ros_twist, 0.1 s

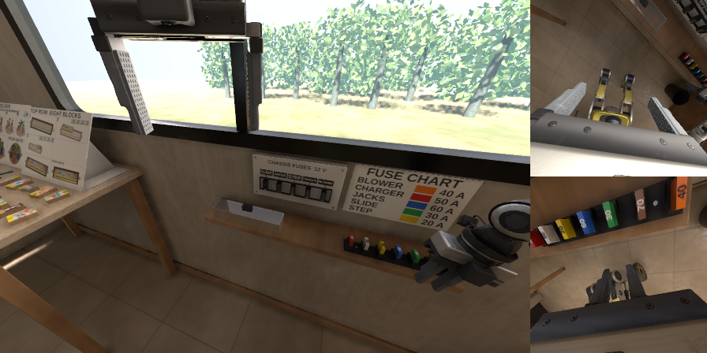R 306 -409 49, 9 22 -97, -45 -86 -23, 26. L 340 36 411, 0 0 -100, 0 -100 0, 110. Base. Camera 129 -11 458, 85 -11 -51, -12 -99 0

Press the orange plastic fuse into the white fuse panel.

right_twist: {linear: {x: 0.047, y: -0.228, z: 0.074}, angular: {x: -0.43, y: 0.03, z: 0.00}}
right_gripper: {position: 0.026}
left_twist: {linear: {x: 0.000, y: 0.000, z: 0.000}, angular: {x: 0.00, y: 0.00, z: 0.00}}
left_gripper: {position: 0.110}
cmd_vel: {linear: {x: 0.000, y: 0.000}, angular: {z: 0.00}}
